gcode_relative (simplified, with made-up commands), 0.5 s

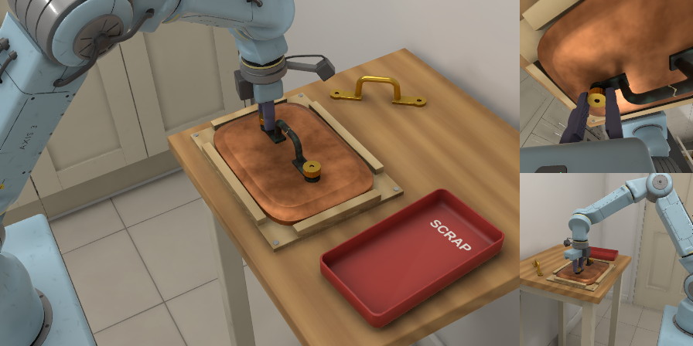R 550 36 50, 0 0 -100, -20 -98 0, 24. Camera 198 -744 709, 29 69 -67, 89 -45 -8

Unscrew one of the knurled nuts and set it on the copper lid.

G91 G1 X2.1 Y0.1 Z0.1 A0.2 B-0.1 C9.5 S38.6
